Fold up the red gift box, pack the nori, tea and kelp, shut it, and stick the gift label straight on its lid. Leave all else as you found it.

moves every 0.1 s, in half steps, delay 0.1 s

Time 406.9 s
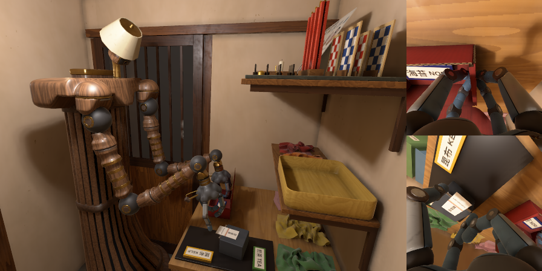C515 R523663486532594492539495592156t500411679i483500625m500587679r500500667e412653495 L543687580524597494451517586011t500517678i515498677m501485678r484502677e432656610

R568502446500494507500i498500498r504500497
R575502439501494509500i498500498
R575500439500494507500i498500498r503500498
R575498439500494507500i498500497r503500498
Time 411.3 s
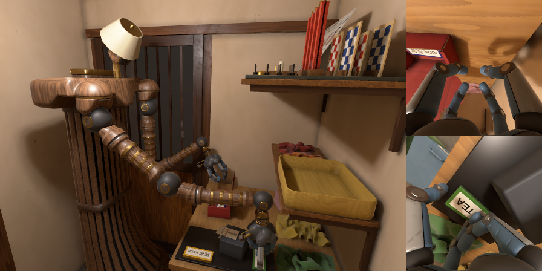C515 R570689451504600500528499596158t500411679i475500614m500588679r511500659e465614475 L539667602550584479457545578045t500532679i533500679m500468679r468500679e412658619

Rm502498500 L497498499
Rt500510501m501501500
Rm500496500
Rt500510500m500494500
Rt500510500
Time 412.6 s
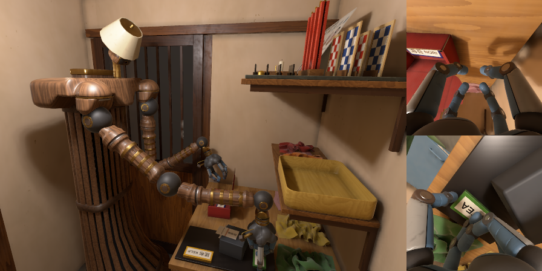C515 R570689451504600499527499596129t500436679i475500614m500585679r511500659e465614475 L539667602550584479457545578045t500532679i533500679m500468679r468500679e412658619

Rt500505500m500494500
Rt500504501
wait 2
Rt500503500
hold
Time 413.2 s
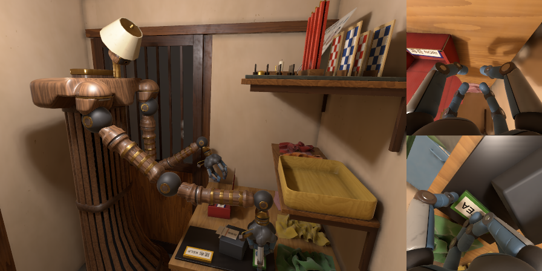C515 R570689451504600499527500596127t500438680i475500614m500584679r511500659e465613475 L539667602550584479457545578045t500532679i533500679m500468679r468500679e412658619

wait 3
R496488498
R496472493
R496452489
R493440488501500497500
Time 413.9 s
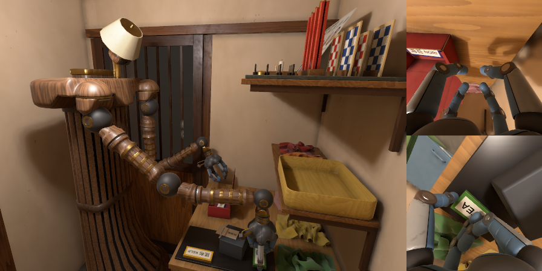C515 R570686450504600499527500596126t500438680i475500614m500584679r511500659e465614475 L539667602550584479457545579045t500532679i533500679m500468679r468500679e412658619

R492436491499500494500
R491436496498500492500
R491434501498500489500
R490432503497500488500
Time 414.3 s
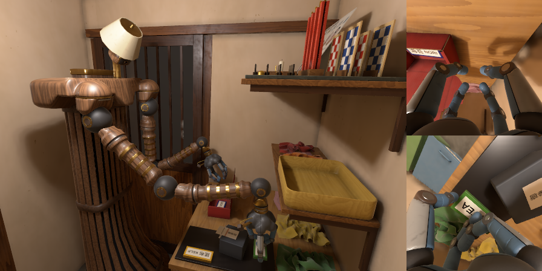C515 R569672448510600498527500596126t500438680i475500614m500584679r511500659e462617474 L538666602550584479457545578045t500532679i533500679m500468679r468500679e412658619

R478438506496500486500
R463444513498500485500
R442464532497500488500
R427482553497498488500
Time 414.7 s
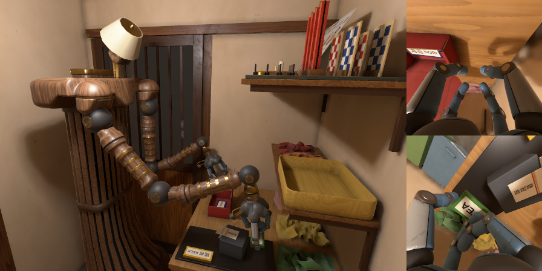C515 R563659450521598495527499596126t500438680i475500614m500584679r511500659e454625475 L539667602550584479457545578045t500532679i533500679m500468679r468500679e412658619

R420498569497496490500
R417504575498498492500
R419508579499498494500
R417510580497496495500
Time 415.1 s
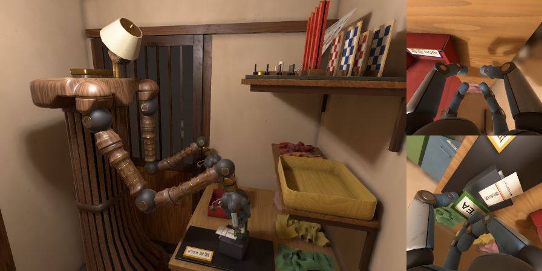C515 R546658465529595493526499597126t500438680i475500614m500584679r511500659e438640482 L538666602550584479457545578045t500532679i533500679m500468679r468500679e412658619

R416510578497496495500
R419508579499496494500
R427508585499498494500
R441510593498498497500
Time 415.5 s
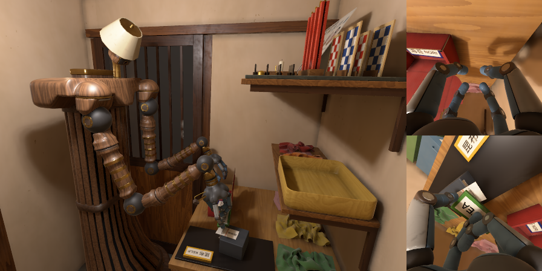C515 R529659482535593492523500597126t500438680i475500614m500584679r511500659e420650491 L539666602550584479457545578045t500532679i533500679m500468679r468500679e412658619

R467512601499498498500
R490512608
R507510610
R516510609
